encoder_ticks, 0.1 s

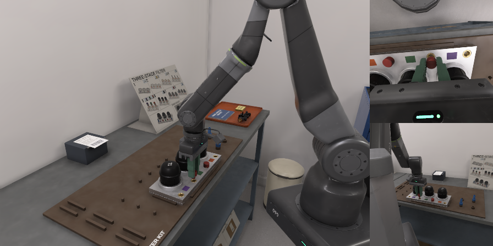R joints 30 35 106 0 39 17, 367 -252 68, 0 0 -100, 73 68 0, 20. Torso joints 493. Base. Camera 615 435 543, -28 -88 -38, -95 30 0
2389,2447,3259,2049,2487,2240,20,493,0,0,2048

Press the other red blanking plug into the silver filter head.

2391,2448,3258,2049,2486,2238,10,493,0,0,2048
